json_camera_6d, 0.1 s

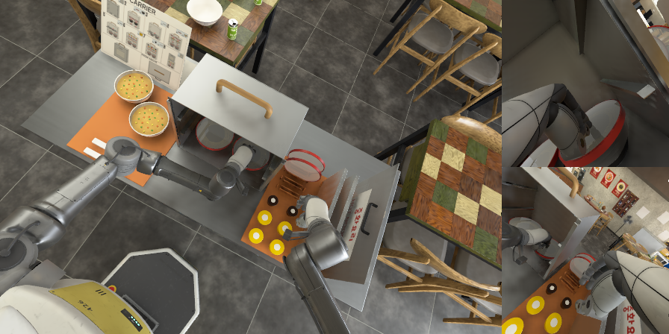R 156 148 804, -16 33 93, 29 -89 36, 28, tips 15 29 134, 26 73 135, 7 73 135, -11 44 71. L -6 -49 1074, 11 -10 99, -53 84 14, 0, tips 22 -48 87, 18 -52 135, 7 -47 80, -11 -44 71. Base. Camera 1077, 17 -33 -93
{"right": {"position": [0.156, 0.148, 0.804], "rotation": [-0.944, -0.325, -0.052, 0.286, -0.887, 0.364], "gripper": 0.028, "thumb": [0.015, 0.029, 0.134], "index": [0.026, 0.073, 0.135], "middle": [0.007, 0.073, 0.135], "ring": [-0.011, 0.044, 0.071]}, "left": {"position": [-0.006, -0.049, 1.074], "rotation": [0.842, 0.538, -0.035, -0.529, 0.837, 0.142], "gripper": 0.000, "thumb": [0.022, -0.048, 0.087], "index": [0.018, -0.052, 0.135], "middle": [0.007, -0.047, 0.080], "ring": [-0.011, -0.044, 0.071]}, "base": [0.000, 0.000, 0.000]}

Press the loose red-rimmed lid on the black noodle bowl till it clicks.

{"right": {"position": [0.156, 0.148, 0.803], "rotation": [-0.944, -0.325, -0.052, 0.286, -0.887, 0.364], "gripper": 0.028, "thumb": [0.015, 0.029, 0.134], "index": [0.026, 0.073, 0.136], "middle": [0.007, 0.073, 0.135], "ring": [-0.011, 0.044, 0.071]}, "left": {"position": [-0.009, -0.045, 1.084], "rotation": [0.842, 0.538, -0.034, -0.529, 0.837, 0.140], "gripper": 0.000, "thumb": [0.022, -0.048, 0.087], "index": [0.019, -0.052, 0.134], "middle": [0.007, -0.047, 0.080], "ring": [-0.010, -0.043, 0.072]}, "base": [0.000, 0.000, 0.000]}
